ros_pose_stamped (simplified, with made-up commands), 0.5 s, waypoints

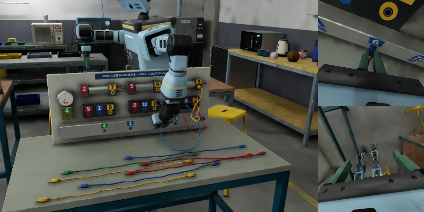R 346 -116 327, 0 0 -100, 0 -100 0, 110. L 58 388 73, 6 -73 -68, -100 -10 2, 13. Base. Camera 580 1835 671, -33 -89 -30, -94 34 1
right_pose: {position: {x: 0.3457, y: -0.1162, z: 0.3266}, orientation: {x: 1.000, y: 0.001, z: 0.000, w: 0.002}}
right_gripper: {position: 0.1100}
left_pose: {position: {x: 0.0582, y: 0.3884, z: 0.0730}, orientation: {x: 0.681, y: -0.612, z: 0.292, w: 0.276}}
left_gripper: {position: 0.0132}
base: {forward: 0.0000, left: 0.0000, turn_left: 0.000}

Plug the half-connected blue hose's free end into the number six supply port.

right_pose: {position: {x: 0.3456, y: -0.1199, z: 0.3263}, orientation: {x: 1.000, y: 0.000, z: 0.000, w: 0.000}}
left_pose: {position: {x: 0.0554, y: 0.3600, z: 0.0753}, orientation: {x: 0.679, y: -0.594, z: 0.316, w: 0.294}}
left_gripper: {position: 0.0004}
base: {forward: 0.0000, left: -0.0001, turn_left: 0.000}
